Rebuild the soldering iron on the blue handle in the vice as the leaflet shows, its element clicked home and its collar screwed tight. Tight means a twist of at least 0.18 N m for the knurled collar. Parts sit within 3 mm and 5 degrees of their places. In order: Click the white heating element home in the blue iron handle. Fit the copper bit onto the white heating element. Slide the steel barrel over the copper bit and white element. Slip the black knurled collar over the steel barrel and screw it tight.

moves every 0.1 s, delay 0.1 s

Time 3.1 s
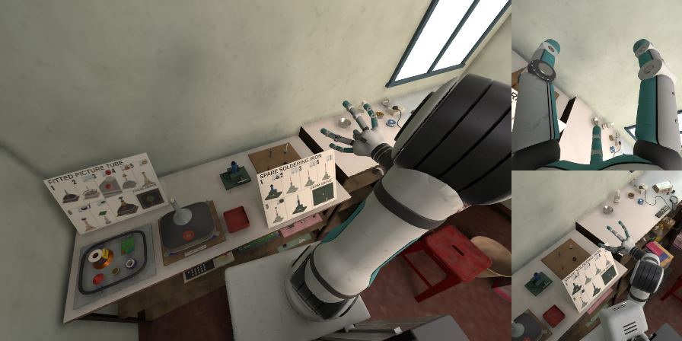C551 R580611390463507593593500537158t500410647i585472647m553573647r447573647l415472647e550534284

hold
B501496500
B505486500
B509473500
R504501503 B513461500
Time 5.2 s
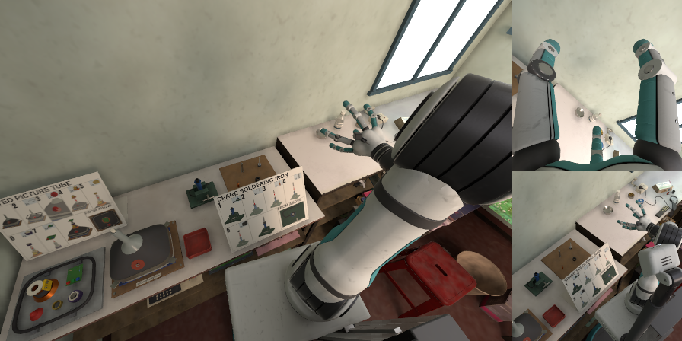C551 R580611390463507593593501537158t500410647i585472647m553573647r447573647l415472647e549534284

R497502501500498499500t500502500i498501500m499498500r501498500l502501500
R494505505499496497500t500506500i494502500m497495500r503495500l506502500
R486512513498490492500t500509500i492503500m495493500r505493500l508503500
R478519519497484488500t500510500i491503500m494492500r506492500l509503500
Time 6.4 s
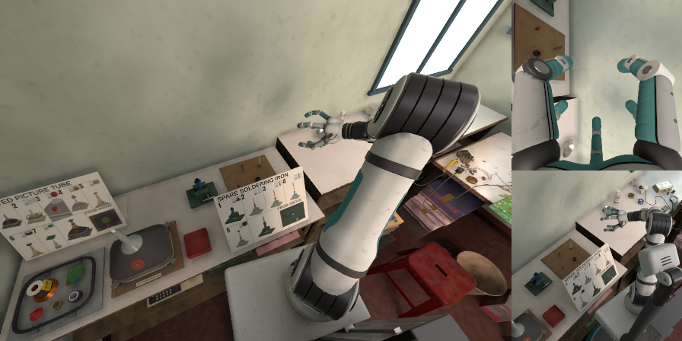C551 R553635412425543550536464586107t500434647i557481647m535548647r465548647l443481647e559545310

R472523522505478484500t500509500i489504500m493491500r507491500l511504500
R472523522506479483500t500509500i489503500m493491500r507491500l511503500
R472523522507478483500t500509500i489503500m493491500r507491500l511503500
R472523521507478484500t500509500i489503500m493490500r507491500l511503500
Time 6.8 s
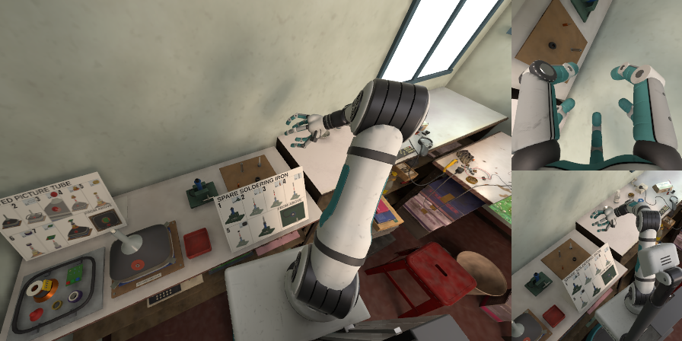C551 R541647422425560527495454588082t500445647i544486647m527537647r473537647l456486647e557553324

R472525521507478484500t500510500i489504500m493490500r507490500l511504500
R473526520507478483500t500510500i489504500m493490500r507490500l511504500
R474528520507479483500t500511499i494502499m496495499r504495499l506502499
R475529519508479484500t500511499i494502499m496495499r503495499l506502499
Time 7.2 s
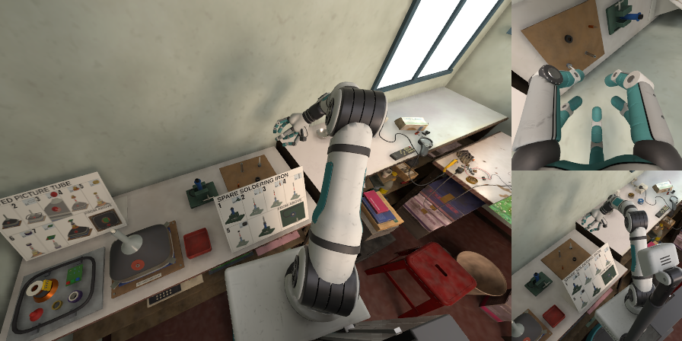C551 R529659431436576509454452575055t500457647i531490647m519526647r481526647l469490647e551563336

R475531518508478484500t500511500i495502500r503496500l505502500
R476533517507478484500t500511500m498497500r502497500
R477535516507478484500t500505498i490503496m494492496r506492496l510503496
R479537516507478484500t500501500i499500500m500499500r500499500l501500500
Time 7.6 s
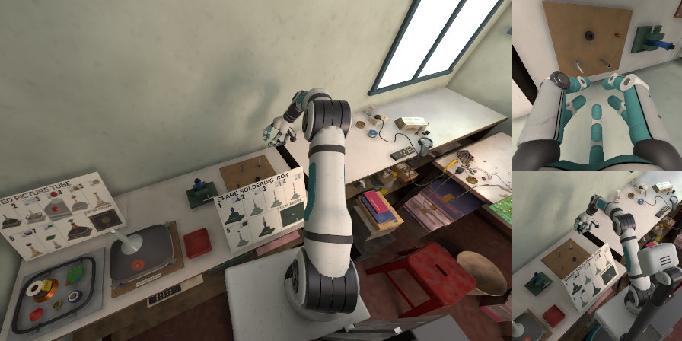C551 R520674439455589499422461549039t500471647i525492647m516522646r484522647l475492647e542575346

R480538514507477484500t500501501m501501501r499501501
R480540513507477484500t500507498i492503497m496494497r505494497l508502497
R481542512507478484500t500501500i502499500m501501501r499501500l498499500
R483542511507479485500t500500501i503499501r498502501l497499501
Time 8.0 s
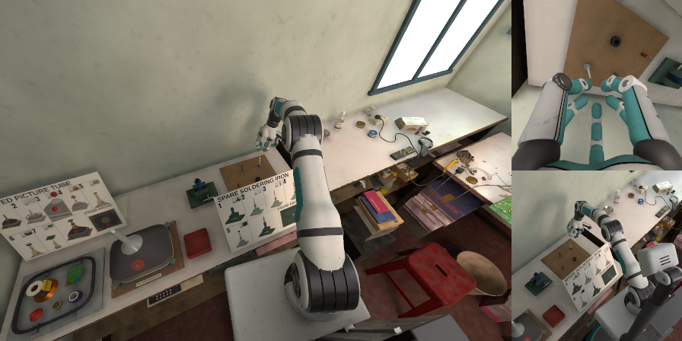C551 R511692446479598496403480514029t500476645i520494645m513517644r488517645l480493645e531590353

R487538508506481487500
R491531506504485489500m501502501
R495520503503491493500
R498509501502495496500
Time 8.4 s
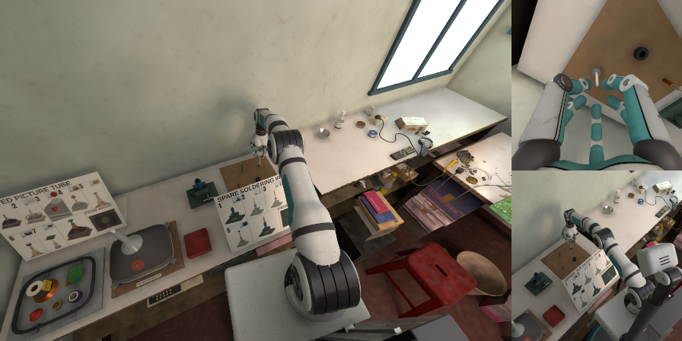C551 R507708450498600499401498487036t500474647i525492647m515521647r484521646l475492647e523606357

R500502500
hold
hold
hold
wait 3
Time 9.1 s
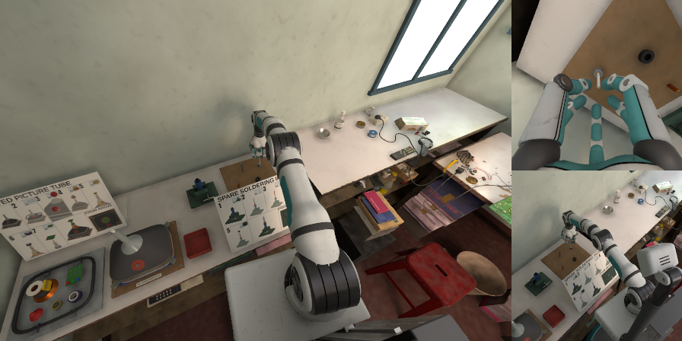C551 R506709451500600500401500485036t500474647i525492647m515521647r484521647l475492647e521608357

R502498497
hold
hold
hold
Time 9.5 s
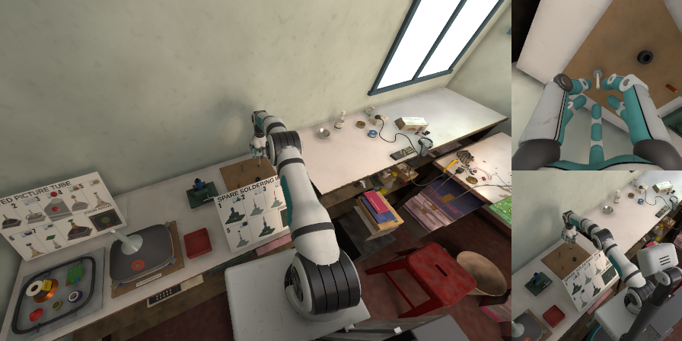C551 R507709450500600500401500485036t500474647i525492647m515521647r484521647l475492647e521607357

R501500499
R501503498
R502509496
R502514495
R502517496
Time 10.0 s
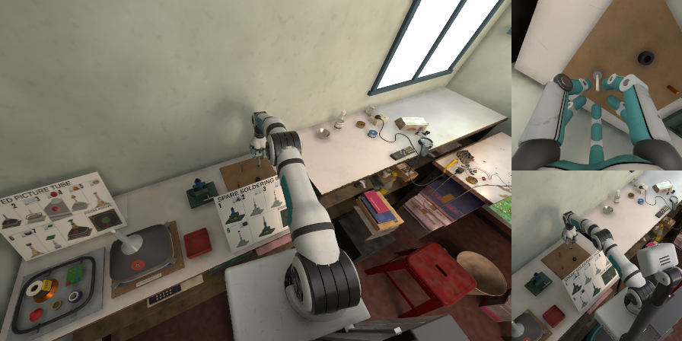C551 R507711450500600500401500485036t500474647i525492647m515521647r484521647l475492647e521608357

R501519498
R501517498
R501513499
R501507499
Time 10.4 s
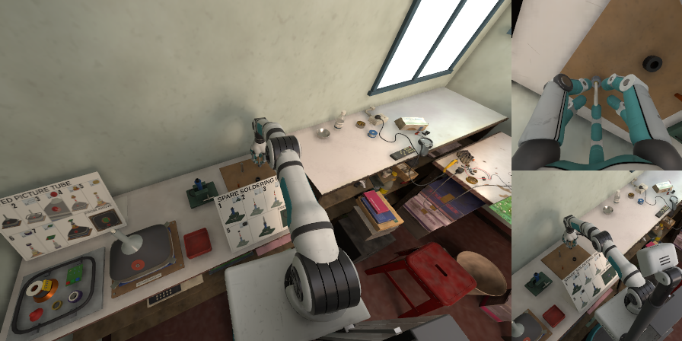C551 R507719449500600500401500485036t500474647i525492647m515521647r484521647l475492647e521613357

R501503499
hold
hold
hold
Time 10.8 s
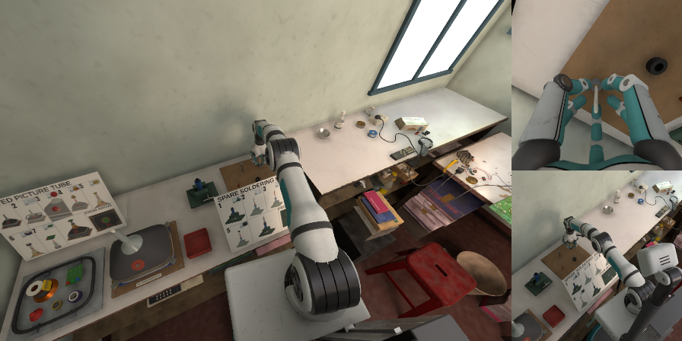C551 R507722449500600500401500485036t500474647i525492647m515521647r484521647l475492647e521615358

Rt500505500i497501500m498497500r502498500l503501500
Rt500506500i495502500m497496500r503496500l505502500
Rt500506500m497496500r503496500l505502500
Rt500506500i495502500m497496500r503496500l505502500
Rt500506500i495502500m497496500r503496500l505502500
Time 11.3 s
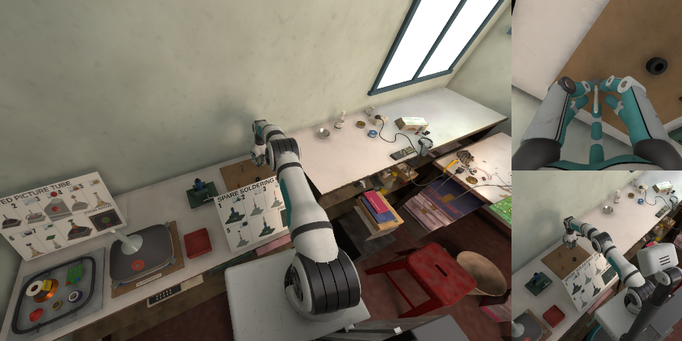C551 R507722449500600500401500485027t500479647i521493647m513518647r487518647l479493647e521615358

Rt500506500i495502500m497495500r503496500l505502500
Rt500506500i494502500m497495500r503496500l506502500
Rt500506500i494502500m496495500r503496500l506502500
Rt500506499i494502499m496495499r504496499l506502499
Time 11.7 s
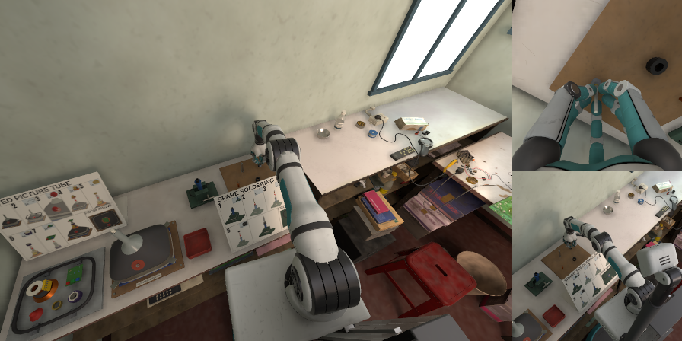C551 R507722449500600500401500485015t500487647i516495647m510513647r490514647l485495647e521615358

Rt500506499i494502499m496495499r504495499l506502499
Rt500506499i494502499m496495499l506502499
Ri493502500m496494501r503495500l507502500
R500498499t500503499i491502501m496494502r503495500l509502501
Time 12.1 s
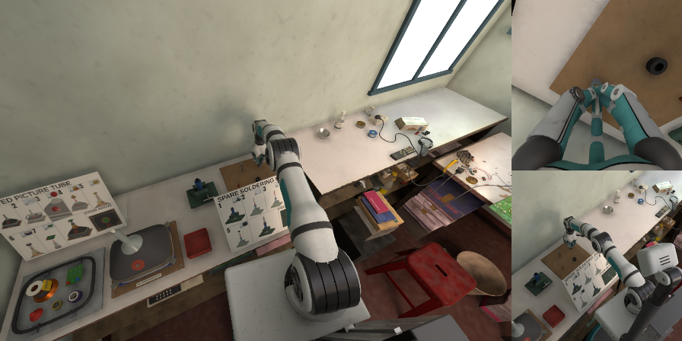C551 R507722449500600500401500485005t500492648i512497648m506509648r493510647l489497648e521615358

R500497499t500507496i490502494m496492494r504494495l508502495
R501494499t500512492i484504487m492486487r508489490l514505488
R501489498m491487486r508489490l514505486
R501486498i488504491m491488489l513505489
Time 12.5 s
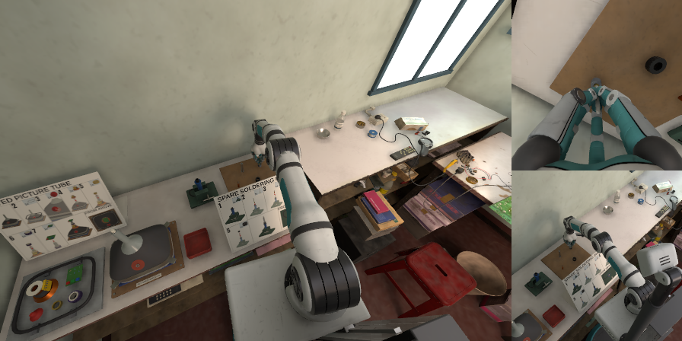C551 R507721449500600500401500485002t500493647i508498648m505508649r495508646l492498648e521614357

R500486499
R501489499t500511494m491487491r507488492l513504491
R501493499
R501496499m491487490r508487491l514505490
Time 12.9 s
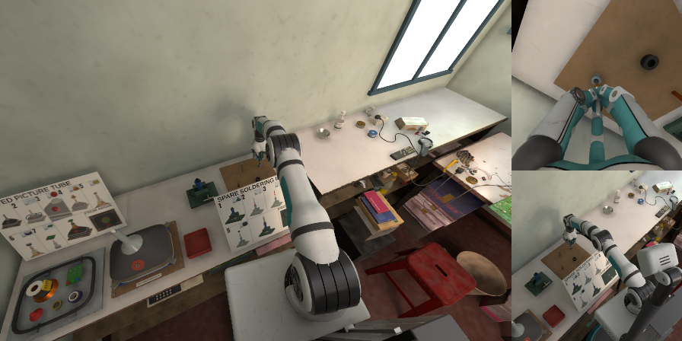C551 R507715449500600500401500485001t500494647i508498647m505509647r495508646l493498646e521609357

Rt500512493m490487490
Ri487504492m490486490r508487490l515505490
hold
hold
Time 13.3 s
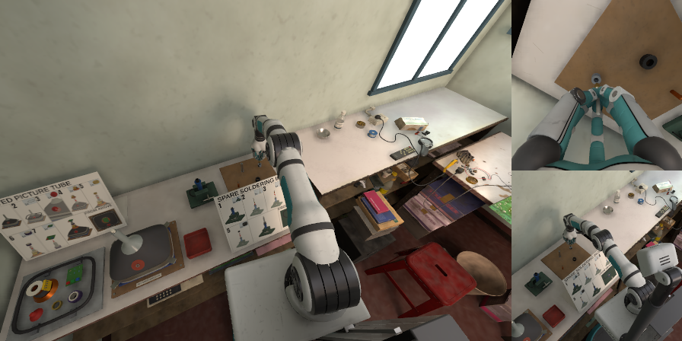C551 R507715449500600500401500485001t500494647i509498647m505509647r495508646l493499646e521609357

hold
R498497497
R493493494500498500500i488504493m490487490r508486490
R483485488500496500500
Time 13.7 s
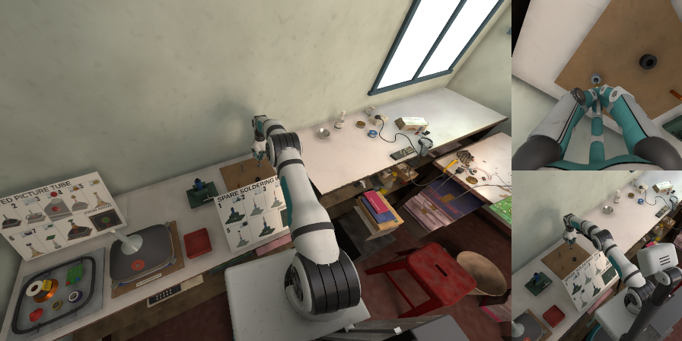C551 R507715449500600500401500485001t500494647i509498647m505509648r495508645l493499646e521608357

R475478482500495500500
R468472478500493500500
R465470475499492499500
R464470475499492499500t500513492i488505492m489487490r509485489l516506489
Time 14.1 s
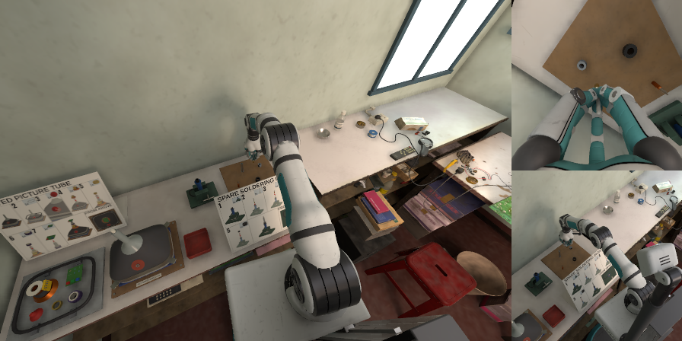C551 R496706442500600500403500477001t500494647i509498647m505509648r495508645l493499646e516596353

R464471475499492500500t500515491i487506491m488486489r510484488l517507488
R464472475499492500500m488485488l517507487
R464474475499492500500
R463477474499492500500m488485488
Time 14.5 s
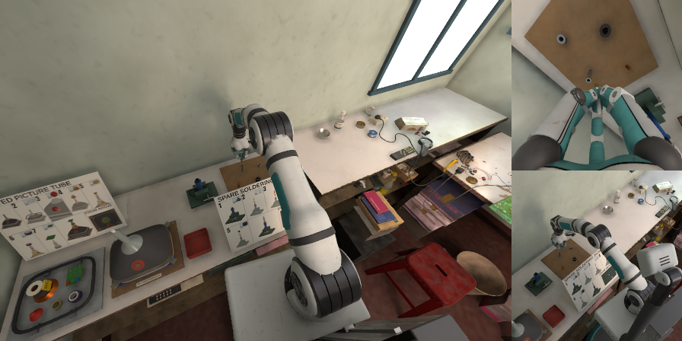C551 R480694432501600500406501465001t500494647i509499647m505509648r495508645l493499646e509583346

R463481474499493500500
R463485474500493500500m488486489
R462488474500492500500
R462491474499492500500
